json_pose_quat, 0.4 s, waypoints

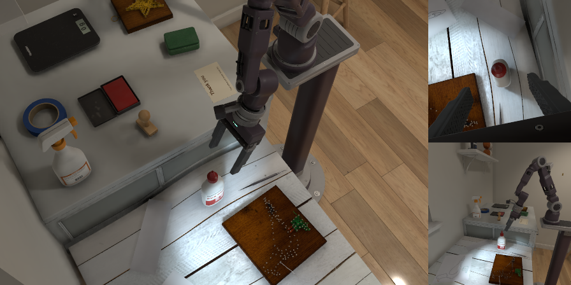R 442 158 219, 39 2 -92, 6 -100 0, 80. Camera 772 638 1329, -26 -41 -87, -84 54 0
{"arm": {"position": [0.442, 0.158, 0.219], "rotation": [0.005, -0.980, -0.027, -0.197], "gripper": 0.080}}

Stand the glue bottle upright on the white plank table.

{"done": true}
